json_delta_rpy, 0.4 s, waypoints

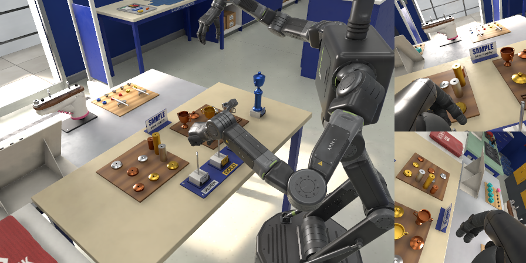R 520 -398 376, 1 0 -100, 71 71 0, 69, tips 15 5 124, 23 89 126, 7 88 126, -10 40 66, -21 39 60. L 471 161 199, -8 -39 -92, -91 40 -9, 2, tips 15 -35 125, 16 -59 126, 7 -44 75, -10 -40 66, -21 -39 60. Base. Camera 306 1117 926, 16 -80 -58, -99 -16 -6

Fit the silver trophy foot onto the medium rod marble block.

{"right": {"position": {"x": -0.1, "y": 0.8, "z": 0.3}, "thumb": {"thumb_x": 0.0, "thumb_y": -0.4, "thumb_z": 0.1}, "index": {"index_x": 0.0, "index_y": -0.2, "index_z": 0.0}, "middle": {"middle_x": 0.0, "middle_y": -0.2, "middle_z": 0.0}, "ring": {"ring_x": 0.0, "ring_y": 0.0, "ring_z": -0.1}, "little": {"little_x": 0.2, "little_y": 0.0, "little_z": 0.0}}, "left": {"position": {"x": 21.7, "y": 32.7, "z": 1.2}, "rotation": {"roll": 0.1, "pitch": -0.1, "yaw": 0.0}, "thumb": {"thumb_x": 0.1, "thumb_y": -0.7, "thumb_z": 0.1}, "index": {"index_x": -0.5, "index_y": 0.0, "index_z": 0.3}, "middle": {"middle_x": 0.0, "middle_y": 0.0, "middle_z": 0.1}, "ring": {"ring_x": 0.0, "ring_y": 0.1, "ring_z": -0.1}, "little": {"little_x": 0.2, "little_y": -0.1, "little_z": 0.1}}, "base": {"forward": 0.0, "left": -0.1, "turn_left": 0.0}}
